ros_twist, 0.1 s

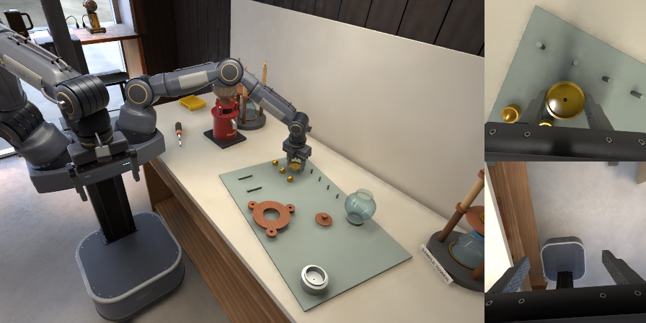R 511 -57 318, 0 0 -100, 0 -100 0, 110. L 467 665 35, -3 17 -98, 99 17 0, 55. Base. Camera 1094 -131 781, -62 50 -60, 60 80 4

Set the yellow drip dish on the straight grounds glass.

right_twist: {linear: {x: 0.000, y: 0.000, z: 0.000}, angular: {x: 0.00, y: 0.00, z: 0.00}}
right_gripper: {position: 0.110}
left_twist: {linear: {x: 0.006, y: 0.004, z: 0.037}, angular: {x: 0.00, y: 0.00, z: 0.00}}
left_gripper: {position: 0.045}
cmd_vel: {linear: {x: 0.000, y: 0.000}, angular: {z: 0.00}}
